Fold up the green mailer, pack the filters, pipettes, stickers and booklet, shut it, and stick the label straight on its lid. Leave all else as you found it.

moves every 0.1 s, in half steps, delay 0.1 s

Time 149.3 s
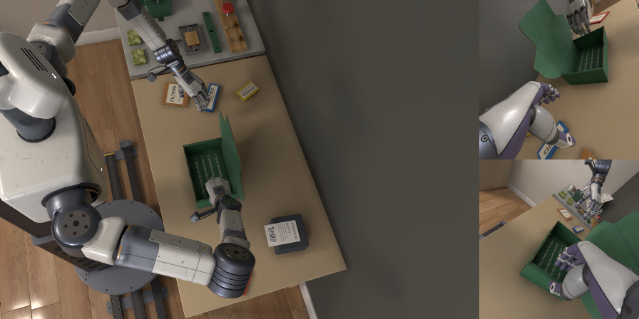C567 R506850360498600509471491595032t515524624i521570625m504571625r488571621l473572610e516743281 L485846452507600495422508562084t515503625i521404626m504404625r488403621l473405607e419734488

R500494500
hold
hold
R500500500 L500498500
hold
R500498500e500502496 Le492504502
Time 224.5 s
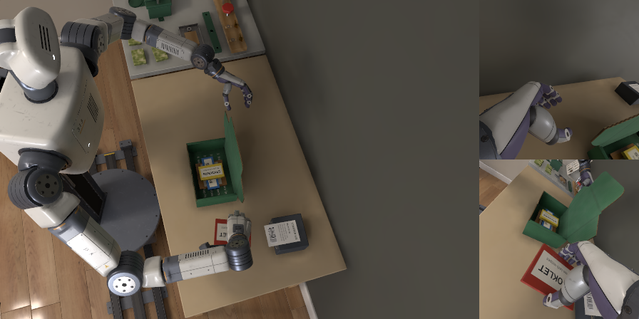C567 R521849328501600501504499600086t515497624i521597625m504598626r488593622l473593607e445808287 L530841446518567428403501477056t515489624i521418625m504418625r487417622l473415609e421808506

R452498596500486502500
R470500605500488502500
R482500607502490500500
R486500610502490500500t501512501i500492501m499496500r500499500
R486498610502488500500
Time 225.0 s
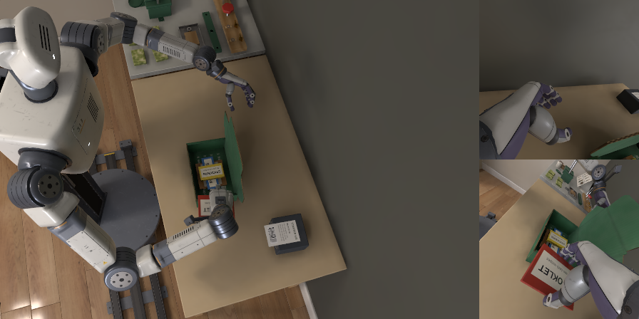C567 R509849352500600501493499600086t515497624i521597625m504598626r488593622l473593607e442814293 L532842446520564426403500474056t515489624i521418625m504418625r487417622l473415609e421809504

R486498610500488500500
R486500610500490500500
R488506604500490500500
R491524584500492500500
R496544560500494500500
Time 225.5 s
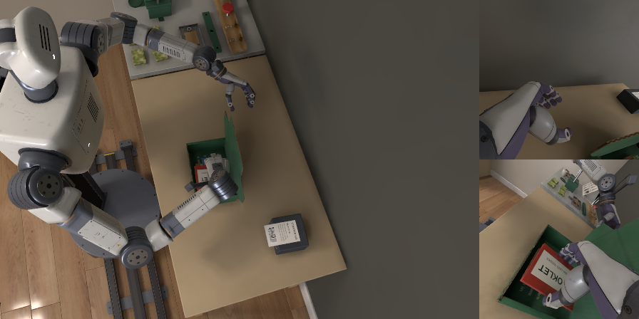C567 R506849381500600501483499599086t515497624i521597625m503598626r488593622l473593607e450816309 L532842446520564426403500474056t515489624i521418625m504418625r487417622l473415609e421809504

R501554532
R506552510
R508540500
R510526500
R506514500
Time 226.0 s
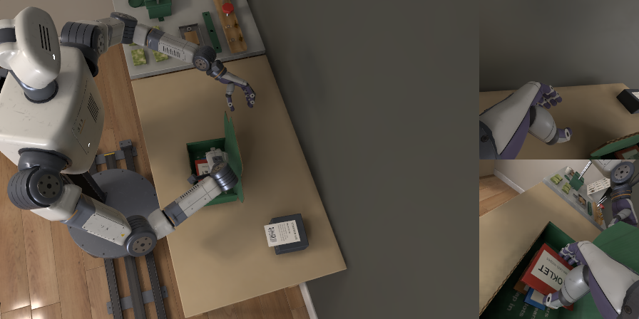C567 R506861389499600501480499598086t515497624i521597625m503598626r488593622l473593607e450818317 L532842446520565426403500474056t515489624i521418625m504418625r487417622l473415609e421809504

hold
R500500500
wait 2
Rt500506501i500496501m500498500
Rt500499500i500499500m500499500
Rt500498500i500502500m500502500r500502500l500502499
Rt500496500i500503500m500505500r500505500l500503499
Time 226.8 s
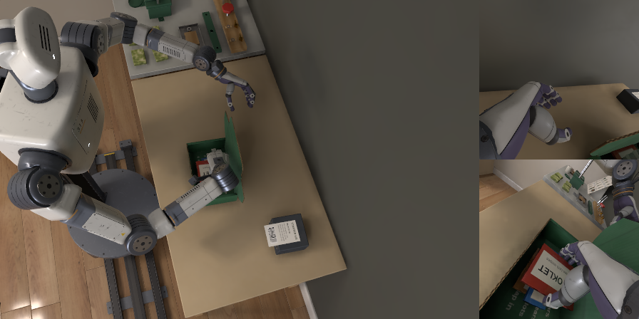C567 R507863389500600501480499598087t515496624i521598625m503598626r488593622l473593607e450818317 L532842446520564426403500474056t515489624i521418625m504418625r487417622l473415609e421809504

Rt500494499i500503500m500507500r500509500l500508497
Rt500496500i500503500m500503500r500508500l500509496
Ri500503500r500506500
Rl500502499
Rm501500500
